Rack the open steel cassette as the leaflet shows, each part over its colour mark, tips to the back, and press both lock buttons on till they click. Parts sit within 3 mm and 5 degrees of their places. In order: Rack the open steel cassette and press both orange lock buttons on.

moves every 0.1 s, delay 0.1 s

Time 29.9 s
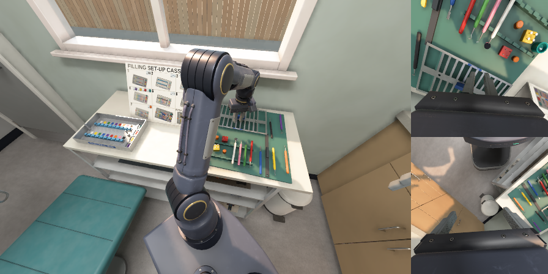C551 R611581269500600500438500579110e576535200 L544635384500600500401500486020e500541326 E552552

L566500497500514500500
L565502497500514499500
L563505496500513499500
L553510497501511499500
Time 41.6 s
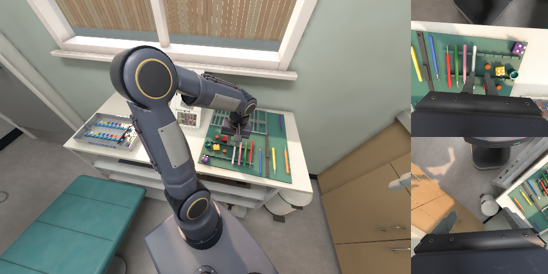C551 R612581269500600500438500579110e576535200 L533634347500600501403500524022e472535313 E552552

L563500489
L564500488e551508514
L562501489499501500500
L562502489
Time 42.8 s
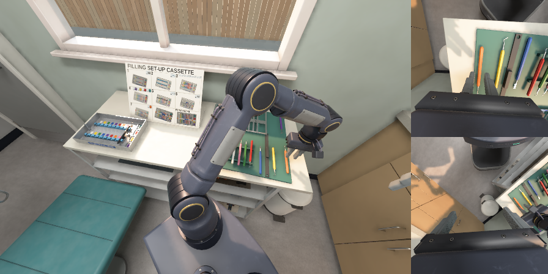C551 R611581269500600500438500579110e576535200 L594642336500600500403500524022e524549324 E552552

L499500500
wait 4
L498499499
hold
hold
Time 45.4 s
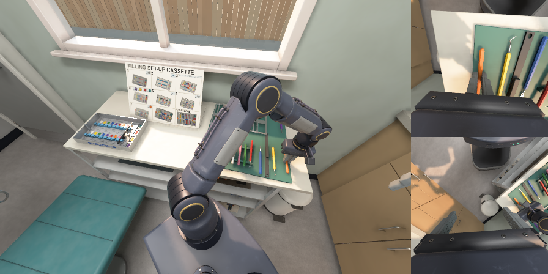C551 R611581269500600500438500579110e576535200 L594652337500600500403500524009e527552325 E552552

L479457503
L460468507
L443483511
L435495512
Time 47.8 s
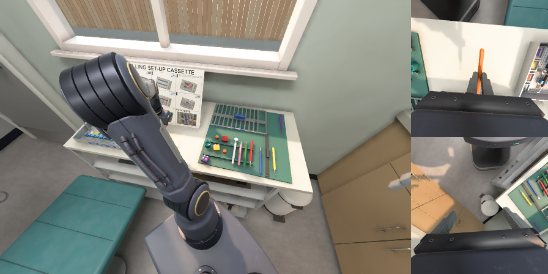C551 R612581269500600500438500579110e576535200 L445635366501600500402501521009e464534303 E552552

L435499513
L435499513
L435500513
L436500512501499501500
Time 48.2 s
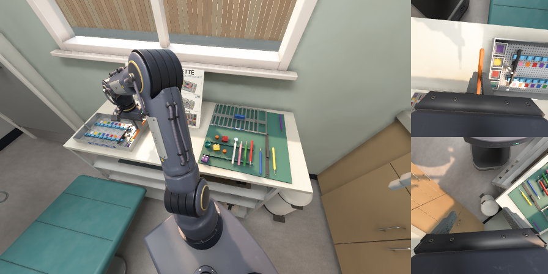C551 R612581269500600500438500579110e576535200 L416634372501600500402501521009e472543330 E552552

L436500511
L439503511
L449509510
L468518506
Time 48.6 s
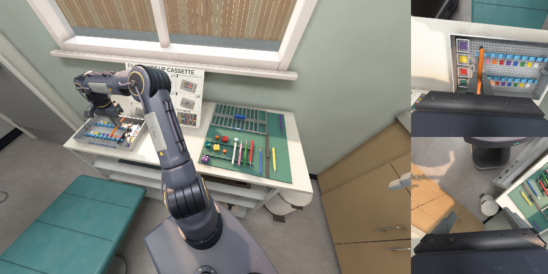C551 R612581269500600500438500579110e577535200 L389635378500600500402500520009e458561346 E552552

L486525502
L497520500
L500513500
L501506499500500500500
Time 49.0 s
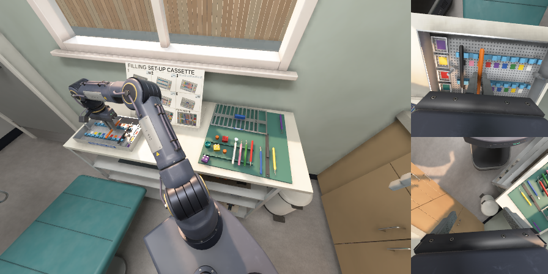C551 R612581269500600500438500579110e577535200 L380644379500600500402500520009e450570349 E552552

hold
L500499499
hold
L500500499
L500505499
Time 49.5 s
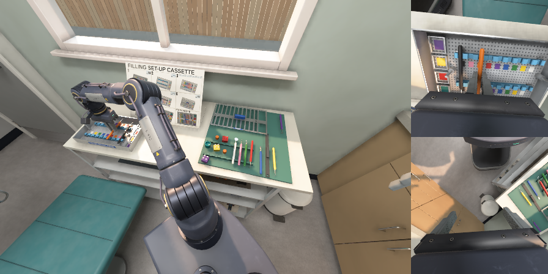C551 R612581269500600500438500579110e577535200 L380646380500600500402500520009e450571350 E552552

L500511498
L500512498
L500509499500499500505
hold
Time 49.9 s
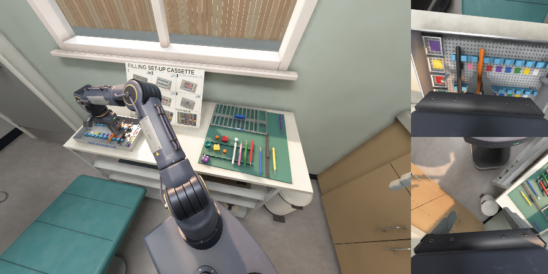C551 R612581269500600500438500579110e577535200 L380651379500600500402500520009e449572350 E552552

L500503499500500500500
hold
hold
hold
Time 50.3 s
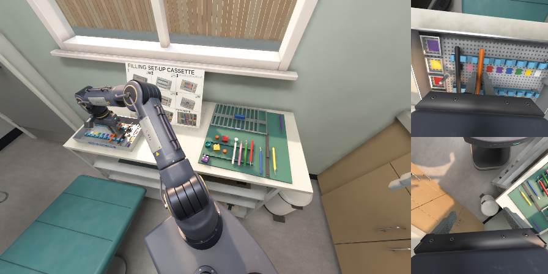C551 R612581269500600500438500579110e577535200 L380652379500600500402500520014e449573351 E552552

hold
hold
L501498499
hold
L501499499
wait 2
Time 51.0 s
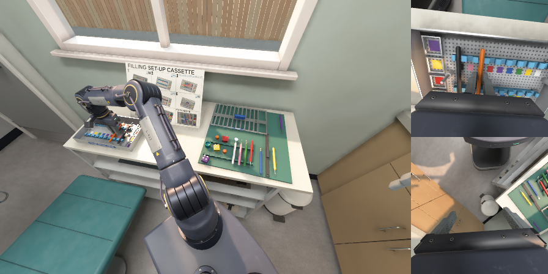C551 R612581269500600500438500579110e577535200 L380652379500600500402500520014e450572351 E552552

L500489499
L502478499
L509464500
L519456501
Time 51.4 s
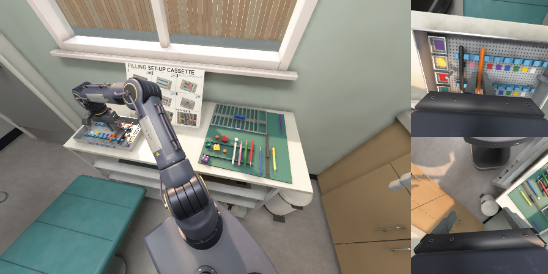C551 R612581269500600500438500579110e577535200 L381645379500600500402500520014e450570349 E552552

L538466501501500500500
L556484502501500500508e542463485
L564495503501501500500e542465481
L564498503
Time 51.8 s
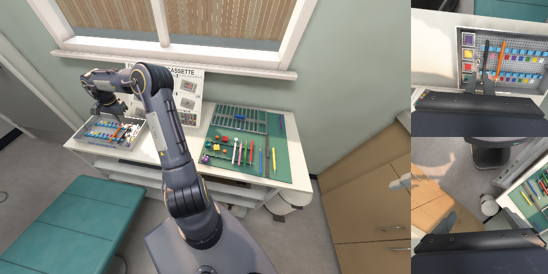C551 R612581269500600500438500579110e576535200 L400634381500600502402499520014e463556344 E552552

L566499503501500499500
L565500502501500499500
L565500502
L564499503501501499500
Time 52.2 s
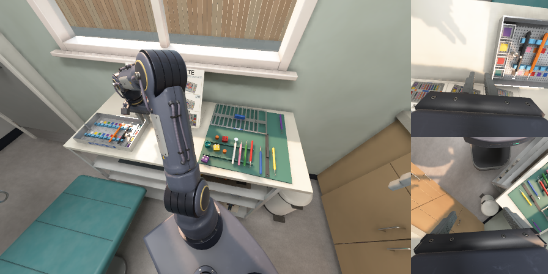C551 R612581269500600500438500579110e576535200 L428634382500600503402500520022e475542330 E552552

L564499503
L565499503
L565499503501500499500
L564500503
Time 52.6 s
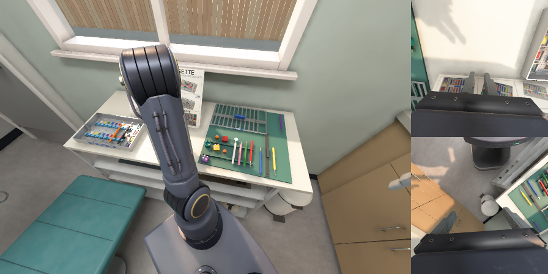C551 R612581269500600500438500579110e576535200 L457634384501600504402500521022e475536317 E552552

L564500503501500499500
L565499503502501500500
L564499503
L565499503501500499500e528501508
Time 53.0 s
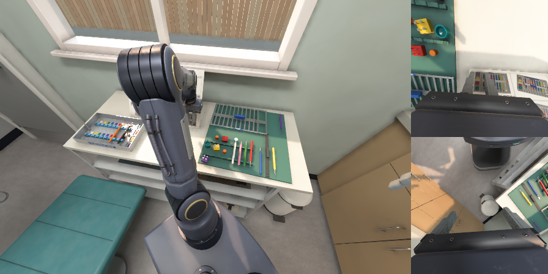C551 R612581269500600500438500579110e576535200 L485634386501600507402499522022e476535315 E552552

L565500503501500499500
L563500503501501499500
L565499503501501499500
L565499503502500499500
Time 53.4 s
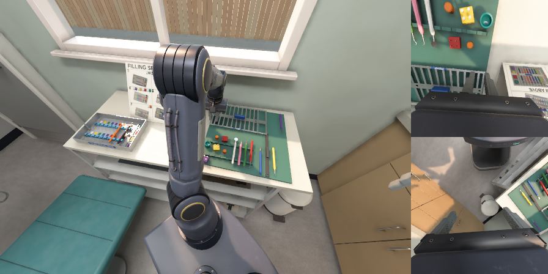C551 R612581269500600500438500579110e576535200 L514634387501600508403500523022e489536318 E552552

L564499503
L565500503501501499500
L564500503501501499500
L564499503
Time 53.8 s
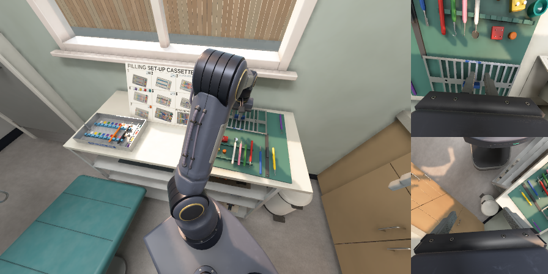C551 R611581269500600500438500579110e576535200 L543634389502600509403500523022e506540321 E552552

L565499504502501499500
L564500504
L563500503502500499500
L564501504
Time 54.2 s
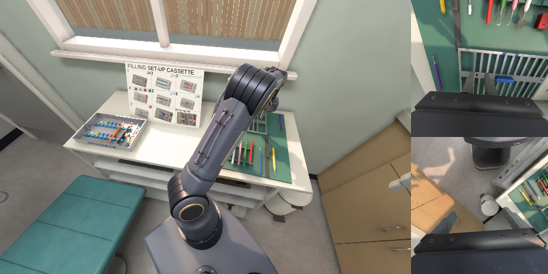C551 R611581269500600500438500579110e576535200 L571634390502599511403500524022e524549324 E552552

L563503504501501499500
L559506503501501499500
L549510503
L536514502501500499500
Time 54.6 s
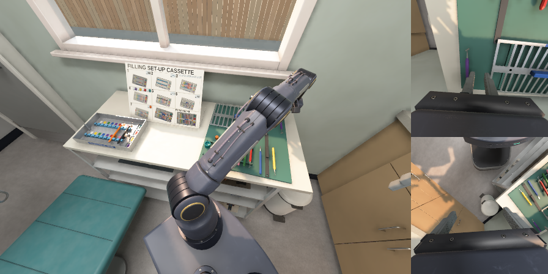C551 R611581269500600500438500579110e576535200 L598637392503599512403500524022e540566328 E552552

L521514502
L510511501
L502506500
hold
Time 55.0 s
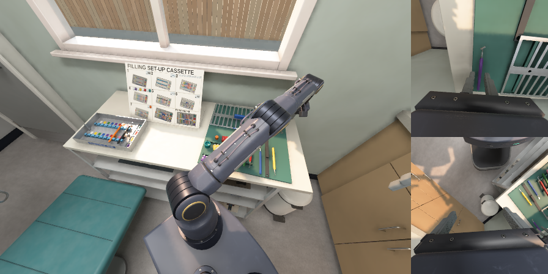C551 R611581269500600500438500579110e576535200 L607642392503599513403500524022e547579331 E552552

hold
hold
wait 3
L498499499
hold
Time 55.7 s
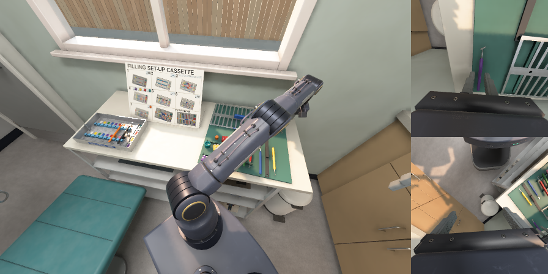C551 R611581269500600500438500579110e576535200 L606643392503599513403500524022e547578331 E552552

hold
hold
L500504504
L500510508501500500500
L499517506
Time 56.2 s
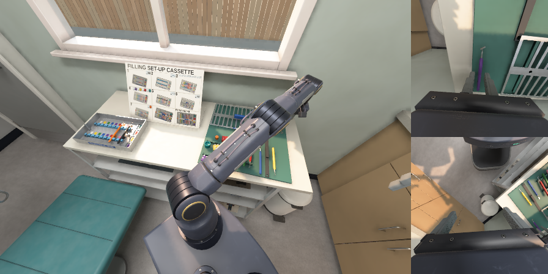C551 R611581269500600500438500579110e576535200 L607643393503599513403500524022e547579332 E552552

L499519502
L499517500
L499510499500500500485
L499504499
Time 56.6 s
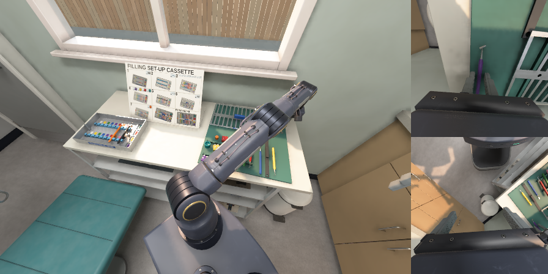C551 R611581269500600500438500579110e576535200 L606651395503599514403500524022e548583333 E552552

L499501499
hold
hold
hold
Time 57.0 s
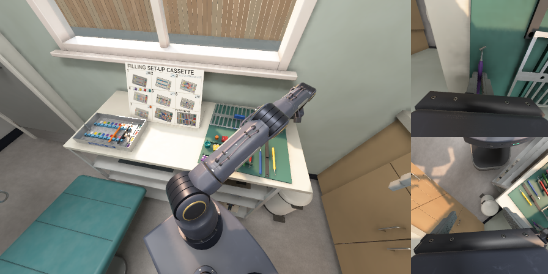C551 R611581269500600500438500579110e576535200 L606652395503599514403500524009e548583333 E552552

hold
L499499500500500500497
hold
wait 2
L499490499
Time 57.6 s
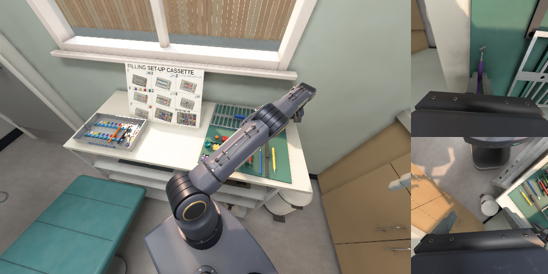C551 R611581269500600500438500579110e576535200 L607652395503599514403500524009e548583333 E552552

L497478499
L489463498500496499500
L478457496500491500500e489468488
L463469494500484500500e485460482
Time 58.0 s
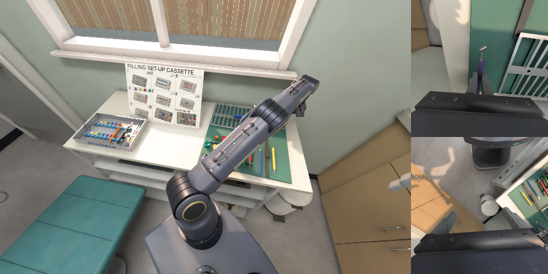C551 R611581269500600500438500579110e576535200 L603641395503599514402500520009e546578332 E552552

L451486492500479500500
L442495491500476500500
L436498490500473500500
L432499490500471501500
